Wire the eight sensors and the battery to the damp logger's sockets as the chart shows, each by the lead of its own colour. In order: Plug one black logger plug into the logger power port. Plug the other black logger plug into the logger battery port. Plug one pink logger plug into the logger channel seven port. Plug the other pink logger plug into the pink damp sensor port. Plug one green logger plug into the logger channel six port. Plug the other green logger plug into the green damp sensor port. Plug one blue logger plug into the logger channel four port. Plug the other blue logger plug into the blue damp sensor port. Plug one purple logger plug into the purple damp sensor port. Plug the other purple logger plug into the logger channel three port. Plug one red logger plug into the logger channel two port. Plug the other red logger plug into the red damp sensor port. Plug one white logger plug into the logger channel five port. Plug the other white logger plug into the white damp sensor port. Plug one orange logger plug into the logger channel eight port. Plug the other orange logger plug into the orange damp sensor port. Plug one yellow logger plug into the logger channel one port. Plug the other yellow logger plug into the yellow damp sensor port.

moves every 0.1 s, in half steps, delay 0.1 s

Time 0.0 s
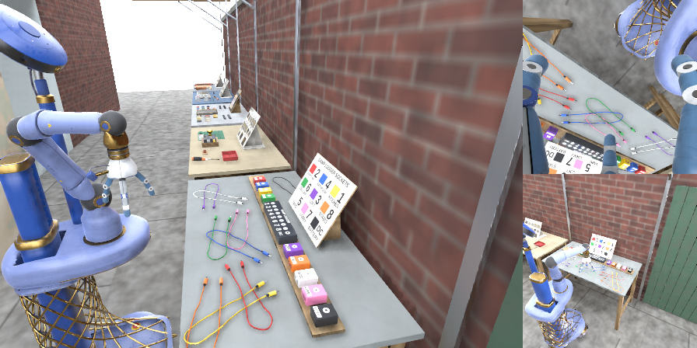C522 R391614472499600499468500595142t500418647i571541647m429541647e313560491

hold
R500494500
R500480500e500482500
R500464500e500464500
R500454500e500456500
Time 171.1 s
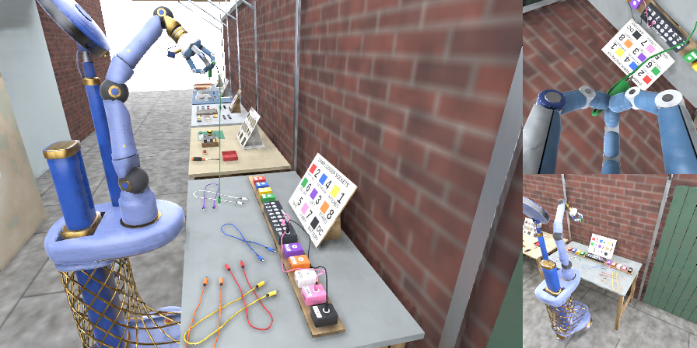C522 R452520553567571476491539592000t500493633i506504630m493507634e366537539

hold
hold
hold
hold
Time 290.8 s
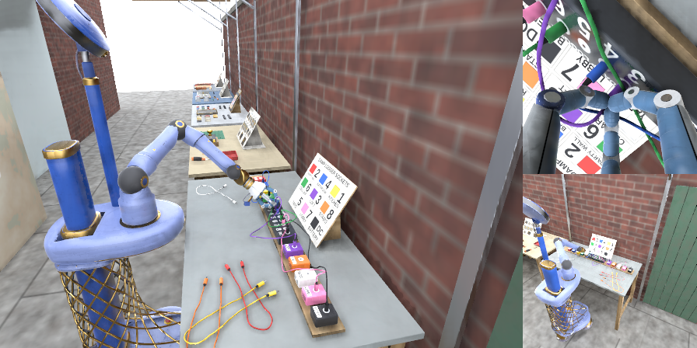C522 R514675577577561482496534594000t500492633i505503630m493507634e401589603

Rt500500496i501500499m503496494
Rt500493499i507504502m495500498
Rt500493500i508504503m493501499
Rt500493501m493501500
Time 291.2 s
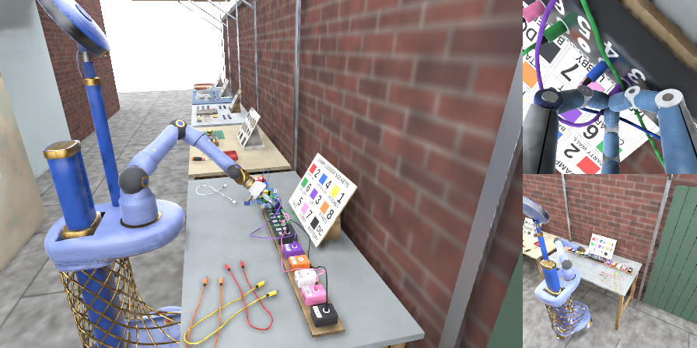C522 R514675577577562482495534594006t500488632i509505630m491506632e401588603

Rt500498500i504503502
R500500500i502501501m499501501
Rt500498500i503502500m498502500
Rt500495500i504503500m495504500
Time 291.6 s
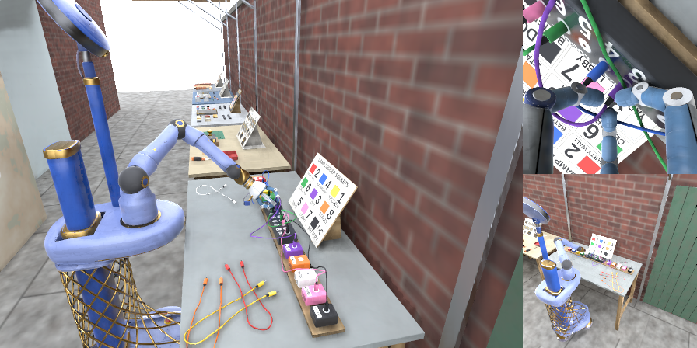C522 R514675577577562482495534594016t500484632i514508633m486508632e401588603

Ri504502500m494504500
Ri504502500
R500500500i505502501m497502501
R496494501
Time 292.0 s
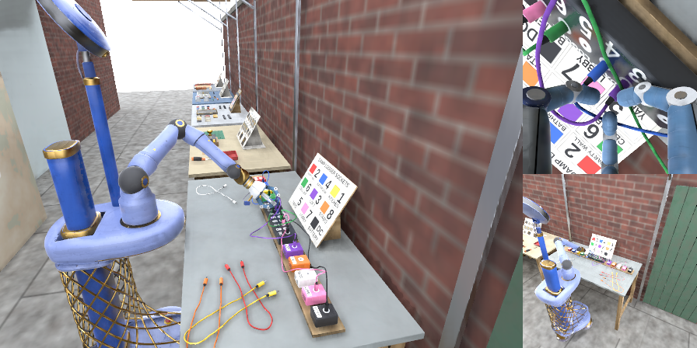C522 R514675577576562482495534594024t500479632i515509631m481511632e401588603

R492486500i505503502
R486472497502500500500m501500500
R479458492506502503500i500500501m502499500
R470446478513502509500i498499500
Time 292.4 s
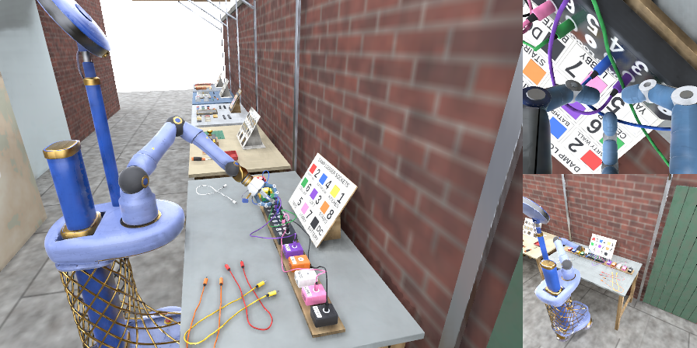C522 R511669576576563482495532595028t500479632i520511633m481511633e399581600

R462440462519504516500
R459442439526506523500
R461450427532506526500
R468462433528506524500
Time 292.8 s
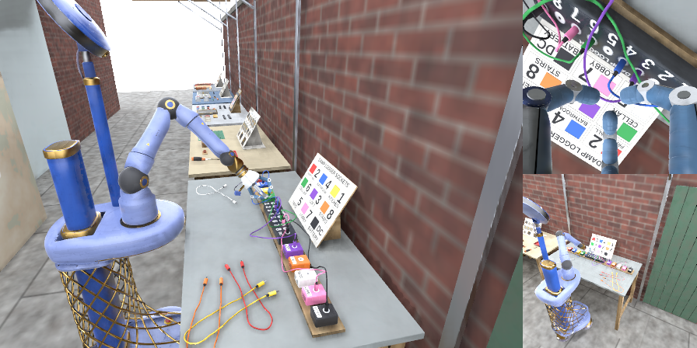C522 R502658565565576493496513599026t500479632i518510633m482511633e402554573

R476472443523504521500
R481478451519504518500
R484478448519506518500e503472376
R480484443519506520500e499484388
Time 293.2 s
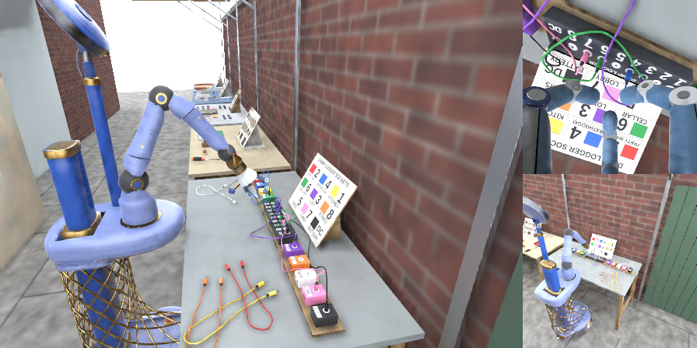C522 R497653554555584502500498600026t500479632i518510633m482511633e405544543

R481488441519504520500e496490404
R482488437521504520500e493494421
R478490422524508525500
R474494403526510532500
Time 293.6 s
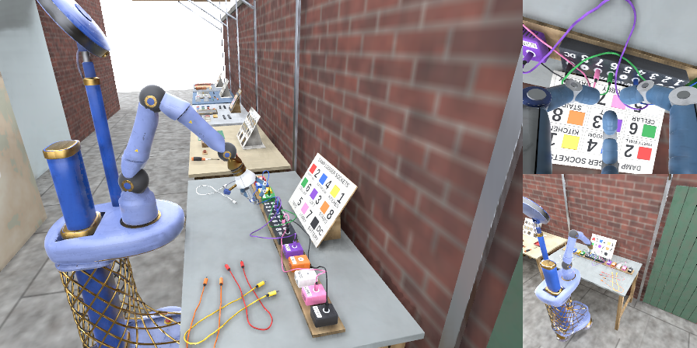C522 R492651540542590512506485599026t500479632i518510633m482511633e404542526

R472500391528510536500
R471506386530512536500
R471516384527512538500
R473524385525512541500
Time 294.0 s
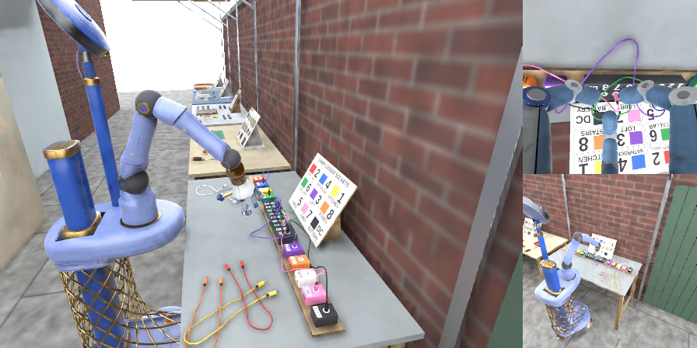C522 R484652516519594528521469593025t500479632i518510633m482511633e408546511

R473534389522512543500
R472544393520514545500
R474556401518514544500
R474566413516512544500
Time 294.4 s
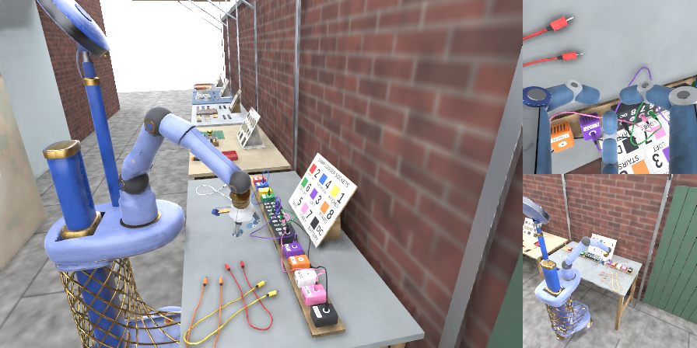C522 R478661494492591542541465584025t500479632i518510633m482511633e420561495

R475574428513510539500
R476578443510508532500
R479572459506504522500
R483560474502502513500
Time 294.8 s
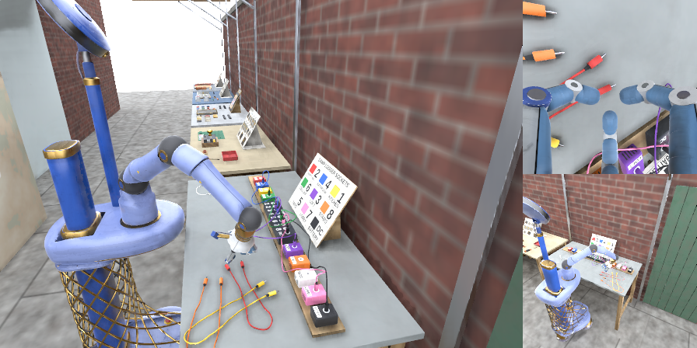C522 R473675482474583550553470579025t500479632i518510633m482511633e429577486

R488542488
R493528495
R496514497
hold
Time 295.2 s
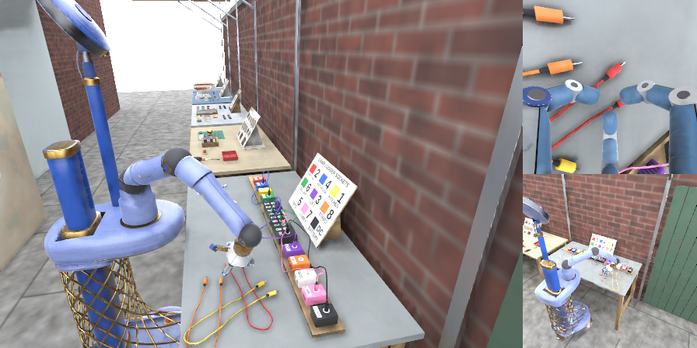C522 R470684479471582550555471579025t500479632i518510633m482511633e432585482

hold
hold
hold
R497506507500510500500
R491514517500520500500
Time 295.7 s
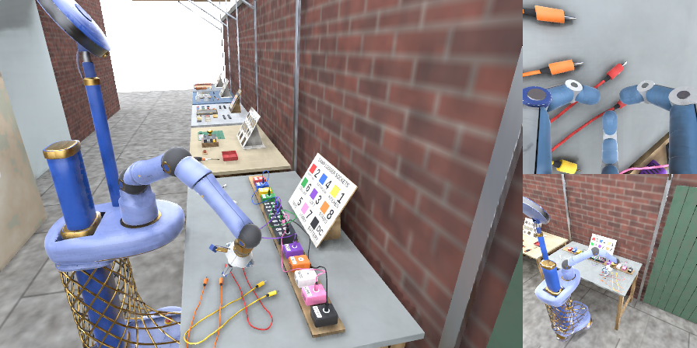C522 R470684480473582551557471577025t500479632i518510633m482511633e432584482

R485524524500526500500
R483530527500528500500
R485532528500524500500
R487532524500516500500
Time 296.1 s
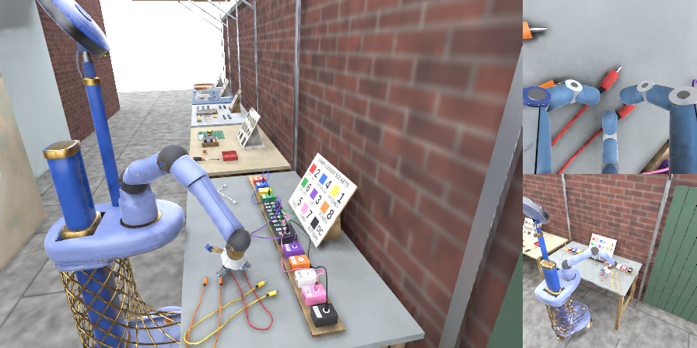C522 R467691485483582555571471565025t500479632i518510633m482511633e429582481

R491526515500508500500
R495522507500504500500
R497518504
R499520504t500501502i497498500m502498500
